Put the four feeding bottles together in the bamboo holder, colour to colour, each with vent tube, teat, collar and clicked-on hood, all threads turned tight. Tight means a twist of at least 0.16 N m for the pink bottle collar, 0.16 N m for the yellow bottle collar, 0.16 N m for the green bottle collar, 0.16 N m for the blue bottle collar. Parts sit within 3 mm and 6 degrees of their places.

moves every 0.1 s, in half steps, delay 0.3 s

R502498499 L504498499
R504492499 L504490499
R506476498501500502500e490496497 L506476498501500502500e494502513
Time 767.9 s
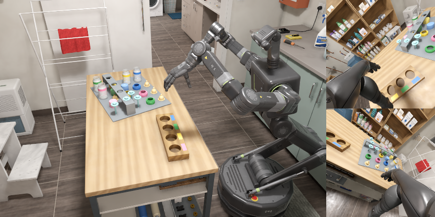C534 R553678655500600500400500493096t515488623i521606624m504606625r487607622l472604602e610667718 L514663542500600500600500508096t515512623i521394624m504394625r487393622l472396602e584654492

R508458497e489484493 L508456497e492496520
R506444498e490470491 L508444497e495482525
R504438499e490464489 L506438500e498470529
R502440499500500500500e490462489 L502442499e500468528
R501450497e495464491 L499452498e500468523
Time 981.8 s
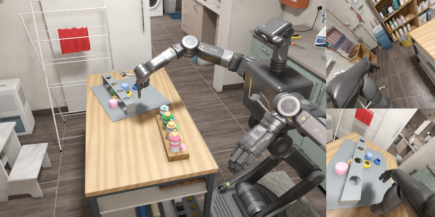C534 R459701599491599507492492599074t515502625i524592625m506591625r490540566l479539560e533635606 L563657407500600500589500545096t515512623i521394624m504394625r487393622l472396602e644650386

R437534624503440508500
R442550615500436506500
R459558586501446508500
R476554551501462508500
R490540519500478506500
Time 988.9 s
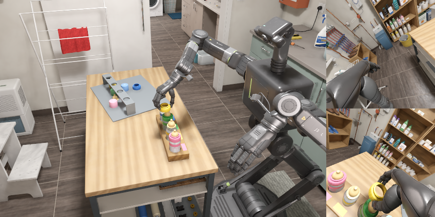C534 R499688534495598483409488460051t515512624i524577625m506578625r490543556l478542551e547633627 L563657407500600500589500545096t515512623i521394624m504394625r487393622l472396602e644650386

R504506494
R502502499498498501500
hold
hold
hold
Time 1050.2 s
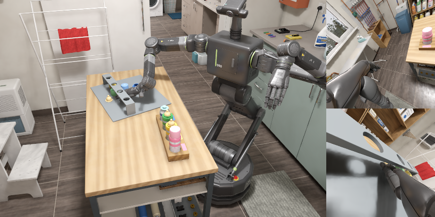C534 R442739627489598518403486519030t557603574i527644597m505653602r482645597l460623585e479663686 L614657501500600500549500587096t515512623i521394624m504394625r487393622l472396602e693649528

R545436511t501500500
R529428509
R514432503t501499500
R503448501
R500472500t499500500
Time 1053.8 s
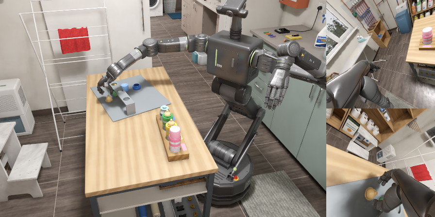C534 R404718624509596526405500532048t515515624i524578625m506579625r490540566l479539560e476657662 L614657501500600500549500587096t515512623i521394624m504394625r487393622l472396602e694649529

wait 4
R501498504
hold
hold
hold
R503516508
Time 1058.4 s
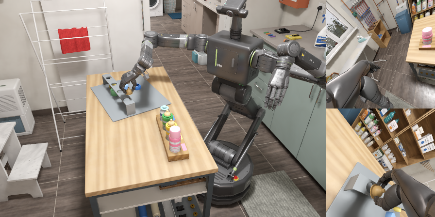C534 R443701601491596526404499472027t515524624i524567626m506566625r490541557l478541552e476648674 L614657501500600500549500587096t515512623i521394624m504394625r487393622l472396602e694649529

R611484425500466500500
R611486427500466500500
R607484426499466498500
R606486429499468498500
R592488438499472498500
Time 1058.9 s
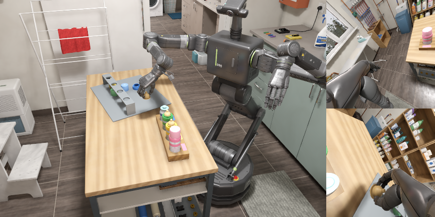C534 R474697580483596523418499443027t515524624i524567626m506566625r490542556l478542551e476645660 L614657501500600500549500587096t515512623i521394624m504394625r487393622l472396602e694649529

R569490455500478500500
R540492475500486500500
R521496488
R508498497499498498500
hold
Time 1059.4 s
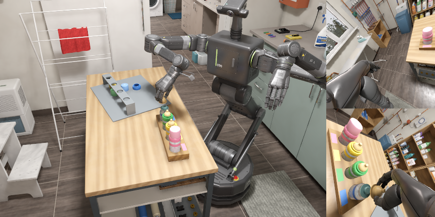C534 R496694564479596519434500425027t515524624i524567626m506566625r490542556l478542551e479643642 L614657500500600500549500587096t515512623i521394624m504394625r487393622l472396602e694649529

hold
hold
R500498500
Rt500512497r500501500
hold
hold
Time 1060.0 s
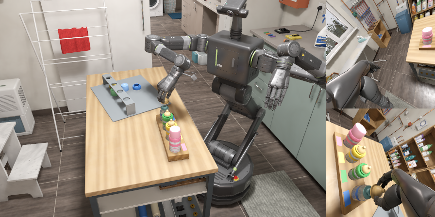C534 R497694563479596518435500424027t515524624i524567626m506566625r490542556l478542551e480643640 L614657500500600500549500587096t515512623i521394624m504394625r487393622l472396602e694649529

hold
hold
hold
R497500503
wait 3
R500514504497500499500
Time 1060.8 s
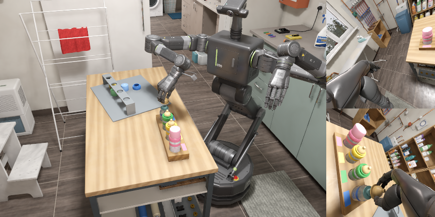C534 R497694563479596518435500424027t514524624i524567626m506566625r490543556l478542551e480643640 L614657500500600500549500587096t515512623i521394624m504394625r487393622l472396602e694649529

R498528505
R498536505
R499530503499500498500
R499528503
R498522501
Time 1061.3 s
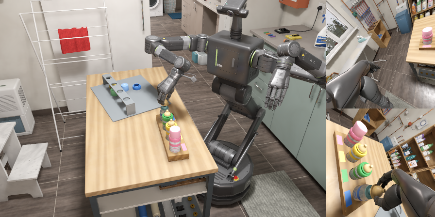C534 R497698563479596517435500424027t514524624i524567626m506566625r490543556l478542551e480645641 L614657500500600500549500587096t515512623i521394624m504394625r487393622l472396602e694649529

R499514503
R501504502
hold
hold
Rt501506499i499496499m500498499
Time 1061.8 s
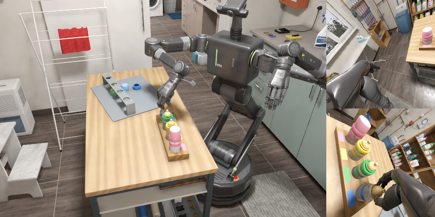C534 R497703563480597517435500424027t514524624i524566626m506566625r490543556l478542551e479648641 L614657500500600500549500587096t515512623i521394624m504394625r487393622l472396602e694649529

R499498503t501500500i500499500m500499500
R499496503t500499500i500501500m500501500
R499492503t500499500i500502500m500502500
R496476508498508501500t500498500i500503500m500503500
R491462521497518499500t500498500i500503500m500503500
R473474555495538498500t500492500i500510500m500510500r500500503l500499503
R453500592492556496500t500487500i500514500m500515500r500499504
R441520616492568496500i500513500m500514500r500498507l501498506
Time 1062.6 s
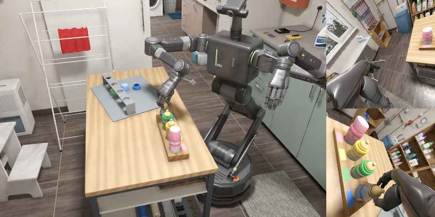C534 R497700564481597517433500426033t514521624i524569626m506569625r490543556l478542551e479647641 L614657500500600500549500587096t515512623i521394624m504394625r487393622l472396602e694649529

R438524621492572496500l500499503
R439526623493572498500r500500503l500500503e490500583
R438528625493572498500r500500502l500500502e496492587
R438528625493572498500t501500500r500500502e499486596
R438526625492574496500e506498596
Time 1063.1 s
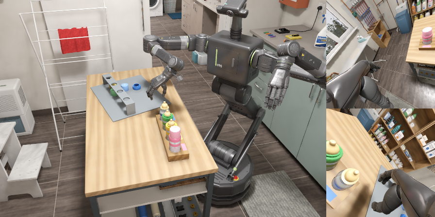C534 R487701585491598518407499462060t514509624i524584626m506584625r490541563l478540556e476649655 L614657501500600500549500587096t515512623i521394624m504394625r487393622l472396602e694649529

R440526627492572501500r500500502l501500501
R442528626492572503500
R441528622493570505500
R441526622496570506500l500499501
R442526624496572506500
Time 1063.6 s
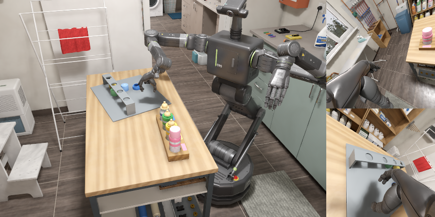C534 R470709619503599511404499530062t515508624i524585626m506585625r490541566l478540558e477648679 L614657501500600500549500587096t515512623i521394624m504394625r487393622l472396602e694649529

R443528623494572507500
R442526620494570507500
R445526616496566506500
R457518591496552506500
R472512562497536503500
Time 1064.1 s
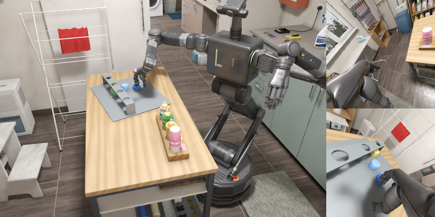C534 R457715646503600504434499575062t515508624i524585626m506585625r490541566l478539559e483653700 L614657501500600500549500587096t515512623i521394624m504394625r487393622l472396602e694649529

R482506532499520503500
R489504517501512502500
hold
hold
hold
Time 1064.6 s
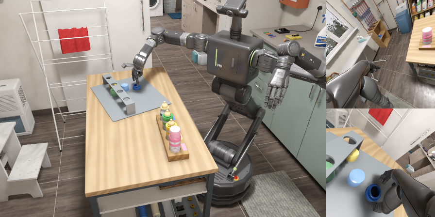C534 R448720666500600500470501595062t515508624i524585626m506585625r490541566l478539560e488654710 L614657501500600500549500587096t515512623i521394624m504394625r487393622l472396602e694649529

R500498500
R500500500t500498500i500503499m501503500
R503510501t500494500i500506499m501506500
R503522501i500506500
R503530501
R500532500
R500532500
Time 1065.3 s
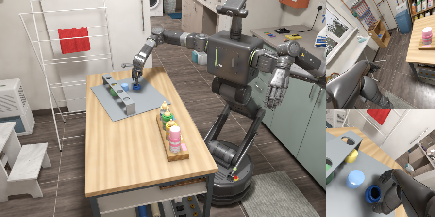C534 R447721667500600500472500596066t515506624i524588625m506588625r490541566l478539560e488654710 L614657501500600500549500587096t515512623i521394624m504394625r487393622l472396602e694649529

R500528500
R500516500
hold
hold
hold
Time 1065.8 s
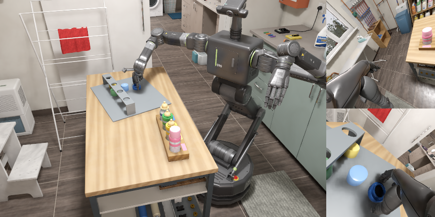C534 R448728667500600500472500596074t515502624i524592626m507591625r490541566l478539560e487655709 L614657501500600500549500587096t515512623i521394624m504394625r487393622l472396602e694649529

hold
R501500497
R500500496
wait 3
Rt500507500i500496500m500495500
hold
Ri500496500m500495500
Rt500505500i500496500m500495500
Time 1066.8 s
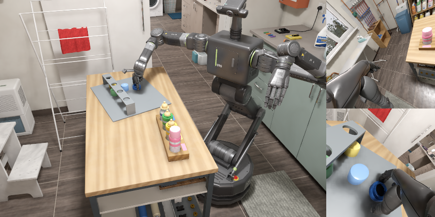C534 R448730667500600500472500596074t515502624i524592626m507591625r490541566l478539560e487656708 L614657501500600500549500587096t515512623i521394624m504394625r487393622l472396602e694649529

Rt500505500i500495500m500495500
Rt500505500m500495500
Rt500504500i500495500m500495500
Rt500499500i500495500m499500500
Ri500495500m500501500
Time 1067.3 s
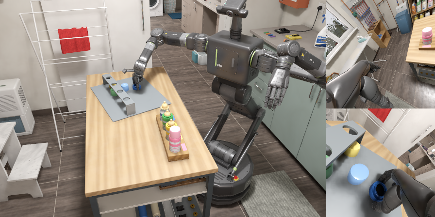C534 R448730667500600500472500596059t515510624i524586626m507584625r490541566l478539560e487656708 L614657501500600500549500587096t515512623i521394624m504394625r487393622l472396602e694649529

Rt500506500i499498500m500497500
Rt501520498i499493499m500491498r500500497l501500498
Rt502532494i499488498m499485497
R499484498500498500500t502532492i499485497m499485496r500500497l501501497
R499458498500492500500t502532492i498483497m500483496r500500497l501500497
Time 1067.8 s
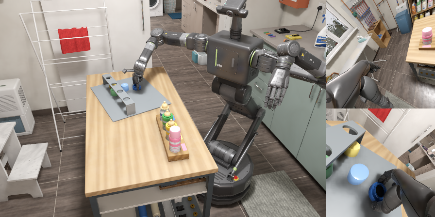C534 R448730667500600500472500596055t515511624i524580626m506582625r490541566l478539560e487656708 L614657501500600500549500587096t515512623i521394624m504394625r487393622l472396602e694649529

R504428488500482500500r500500497
R514406469500468500500r500500497l500500498
R529410440500458500500r500500497l500500498
R543430409502454499500e481484471
R553452389502456499500t502532492r500501497l500501498e466484442
